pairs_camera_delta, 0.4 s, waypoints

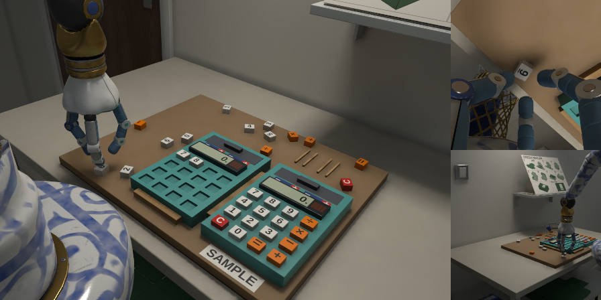R -224 1 679, -4 84 55, 94 22 -26, 29, tips 0 -22 147, 20 11 147, -19 11 147. Base. Camera 1252, 5 -84 -55

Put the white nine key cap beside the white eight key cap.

position x=-2 y=+26 z=+17 rotation rx=-0.1 ry=+0.9 rz=+0.4 grip=+1 thumb thumb_x=+0 thumb_y=+1 thumb_z=+0 index index_x=+0 index_y=+0 index_z=+0 middle middle_x=+0 middle_y=+0 middle_z=+0 | base forward=+0 left=+0 turn_left=+0.0
